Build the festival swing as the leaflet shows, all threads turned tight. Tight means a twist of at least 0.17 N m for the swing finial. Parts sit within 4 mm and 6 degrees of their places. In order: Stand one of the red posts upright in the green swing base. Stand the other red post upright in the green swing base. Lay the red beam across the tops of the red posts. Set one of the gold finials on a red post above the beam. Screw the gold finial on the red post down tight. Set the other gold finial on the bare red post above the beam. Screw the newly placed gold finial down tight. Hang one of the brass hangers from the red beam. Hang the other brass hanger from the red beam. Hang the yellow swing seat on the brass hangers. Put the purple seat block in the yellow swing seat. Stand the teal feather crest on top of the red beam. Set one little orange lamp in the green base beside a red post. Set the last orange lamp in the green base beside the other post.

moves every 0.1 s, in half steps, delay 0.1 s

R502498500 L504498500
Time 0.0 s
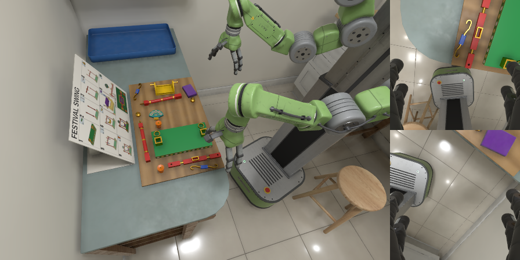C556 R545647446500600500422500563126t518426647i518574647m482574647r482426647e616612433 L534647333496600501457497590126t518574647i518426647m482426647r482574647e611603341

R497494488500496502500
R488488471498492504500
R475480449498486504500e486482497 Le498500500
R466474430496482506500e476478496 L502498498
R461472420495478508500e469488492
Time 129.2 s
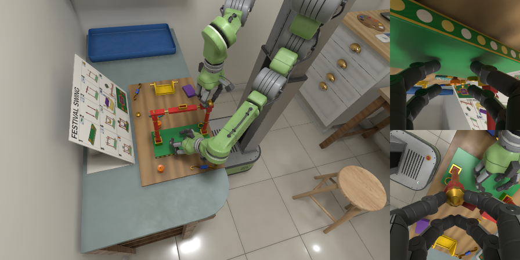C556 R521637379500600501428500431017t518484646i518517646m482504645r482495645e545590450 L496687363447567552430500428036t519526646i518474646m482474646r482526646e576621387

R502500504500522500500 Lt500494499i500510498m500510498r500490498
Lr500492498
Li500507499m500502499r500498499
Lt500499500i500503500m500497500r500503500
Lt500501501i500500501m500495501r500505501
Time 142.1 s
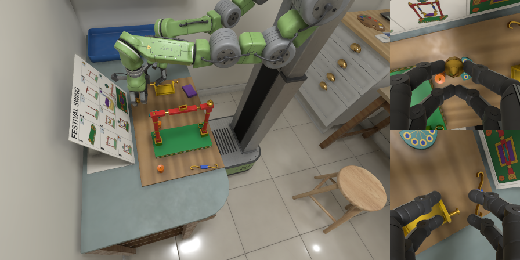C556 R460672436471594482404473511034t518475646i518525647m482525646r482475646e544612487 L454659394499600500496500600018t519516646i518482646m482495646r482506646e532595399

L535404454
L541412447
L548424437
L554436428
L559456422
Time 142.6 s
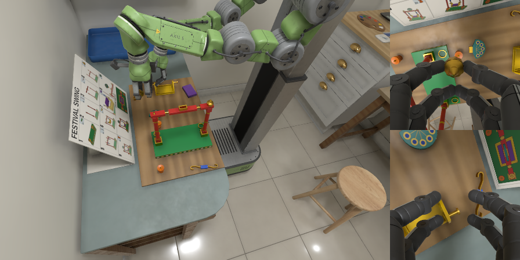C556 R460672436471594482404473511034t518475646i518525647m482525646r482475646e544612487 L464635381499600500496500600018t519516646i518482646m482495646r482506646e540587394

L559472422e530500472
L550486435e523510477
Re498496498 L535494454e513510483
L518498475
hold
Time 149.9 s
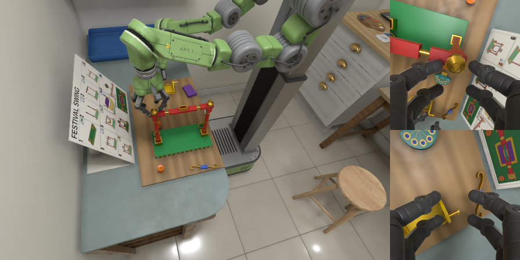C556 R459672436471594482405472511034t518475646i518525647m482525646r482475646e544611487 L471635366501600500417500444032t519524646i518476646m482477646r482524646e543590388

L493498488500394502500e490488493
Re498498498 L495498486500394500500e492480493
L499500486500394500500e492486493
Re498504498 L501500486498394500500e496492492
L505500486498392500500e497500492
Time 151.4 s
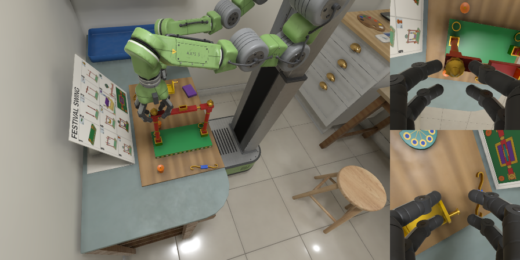C556 R460672436471594482405472511034t518475646i518525647m482525646r482475646e544612487 L476635358500600500588500548032t519524646i518476646m482477646r482524646e546587386

L513500513500392500500e510508505
L511498515500392500500e508508505
Re498500498 L507498518500394500500e502510506
L503498518500394500500e502504506
L501500516500396500500e500500506
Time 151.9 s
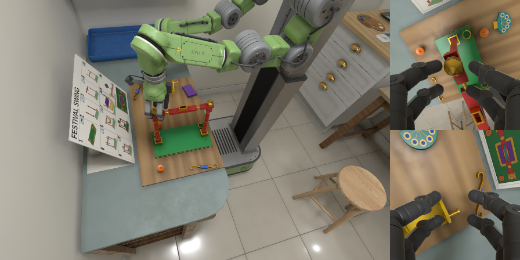C556 R460672436471594482405472511034t518475646i518525647m482525646r482475646e544612487 L478635362500600500506500600032t519524646i518476646m482477646r482524646e549589388

L501500514500412500500e498498504
L499502512500436500500
L500502506500464500500
L502500502
hold
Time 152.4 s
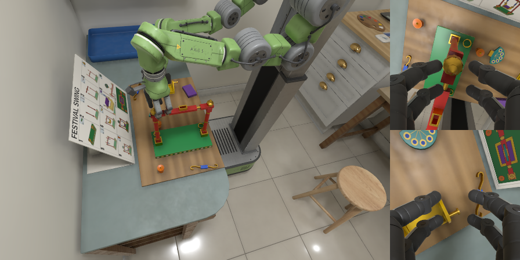C556 R460672436471594482405472511034t518475646i518525647m482525646r482475646e544612487 L477636364500600500447500585032t519524646i518476646m482477646r482524646e549588389

hold
L502496498
hold
hold
L502498500
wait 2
Lt500498500i500502500m500502500r500498500
Lt500492500i500507500m500504500r500496500
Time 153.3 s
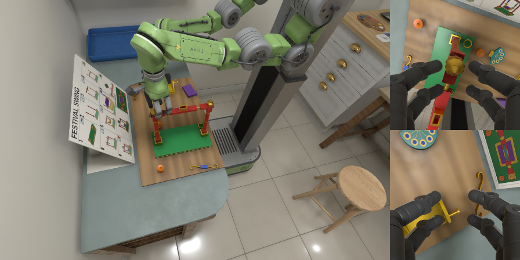C556 R460672436471594482405472511034t518475646i518525647m482525646r482475646e544612487 L477635364500600500448500585032t519524646i518476646m482477646r482524646e549588389

Lt500496500i500506500m500504500r500496500
Lt500496500m500504500r500496500
Lt500501500i500499500m500504500r500496500
Lm500504500r500496500
Lt500497499i500505499m500504499r500496499
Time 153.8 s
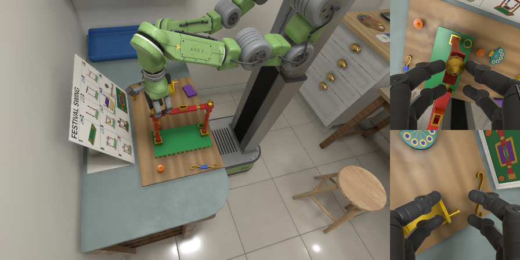C556 R460672436471594482405472511034t518475646i518525647m482525646r482475646e544612487 L477635364500600500448500585023t519519647i518480646m482482646r482518646e549588389

Lt500490497i500514496m500510496r500490496
Lt500486495i500520493m500516493r500484493
Lt500486495i500519493m500514494r500486494
L502498500500504500500t500485494i500520492m500509496r500490496
L504498498500526500500t500488496i500517494m500505499r500495499
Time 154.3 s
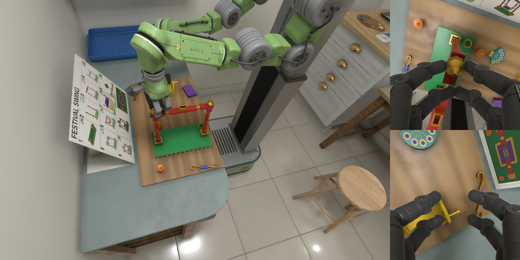C556 R460672436471594482405472511034t518475646i518525647m482525646r482475646e544612487 L477635364500600500448500585019t519518646i518483646m482494642r482506642e549588389

L506498494500554500500t499492498i500511497m500499501r500501501
L505498490500582500500t499494498i500509497m500497501r500503501
L503500486500604500500t500493498i500510497m500499501r500502501
L501500484500612500500t500492497i500512496m500501500r500499500
L497500484500614500500t500491497i500514496m500503499r500497499
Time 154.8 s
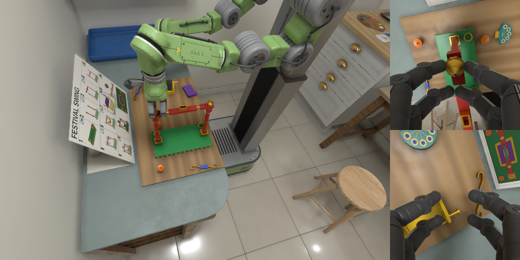C556 R460672436471594482405472511034t518475646i518525647m482525646r482475646e544612487 L478635361500600500504500600020t518518647i518482646m482492643r482508643e548591387

L493500486500614500500t500490496i500515495m500504498r500496498
L491500489500616500500t500489496i500516494m500504498r500496498
L487498491500616500500t500488496m500505498r500495498e481502491
L486498495500614500500t500489496m500504498r500496498e484494493
L486500499500614500500e484496495
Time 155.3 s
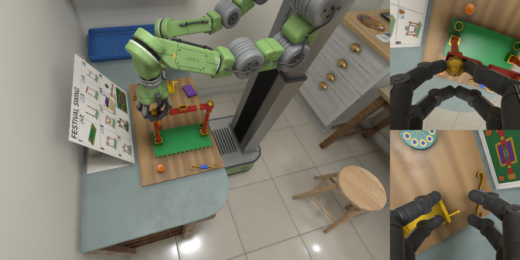C556 R460672436471594482405472511034t518475646i518525647m482525646r482475646e544611487 L475635357500600500590500543019t519517646i518482646m482494643r482507643e544594385

L486500503500616500500e486498497
Re498500498 L486498507500616500500t499490496i500514495m500502499r500498499e484502499
Re498496498 L487498509500614500500e484504501
L489500513500614502500e490500503
L491498515500616502500e494498504
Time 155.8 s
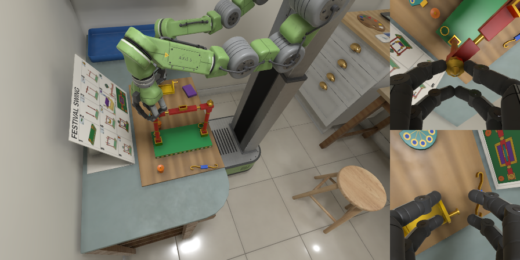C556 R460672436471594482405472511034t518475646i518525647m482525646r482475646e544611487 L471636358501600500580499440019t518517646i518482646m482493643r482507643e540593384

Re498498498 L495498518500614500500e492506506
L497498518500614500500e496504506
L501498518500616500500i500515494m500503498r500497498e503500508
Re498504498 L507500518500616500500e504502508
L509500517500614500500e508502507
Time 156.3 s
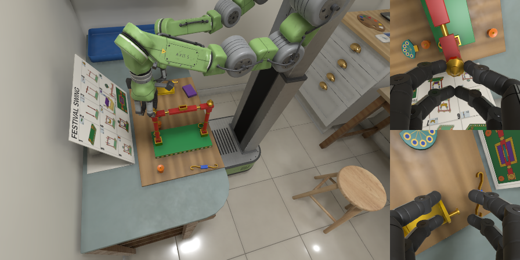C556 R460672436471594482405472511034t518475646i518525647m482525646r482475646e544610487 L469636362501600500484500401019t518517646i518482646m482494643r482507643e540593386

L513498517500614500500t500488496i500516494m500505499r500496499e508502507
L515498513500614500500t500487495i500518493m500506498r500494498e510504507
L517500509500614500500e512504505
Re498506498 L518498505500616500500e514502503
L520498503500612500500t500488496i499517494m500504498r500495498
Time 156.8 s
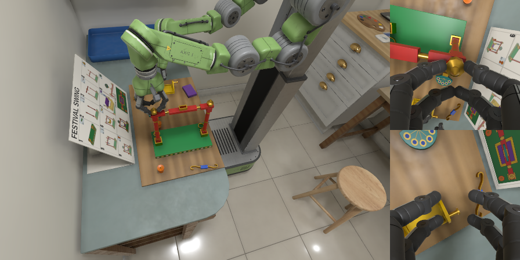C556 R460672436471594482405472511034t518475646i518525647m482525646r482475646e544610487 L472636366500600499405500468018t518517646i518483646m482494643r482506643e543594388

L518500499500592500500t500489496i499516494r500496498
L512500497502568500500i499515494m500503499r500497499
L508498499502538498500t500490496i499515495
Lt500492497i499512496m500500499r500499500
L502500502498502500500t500495498i499508497m500496501r500504501
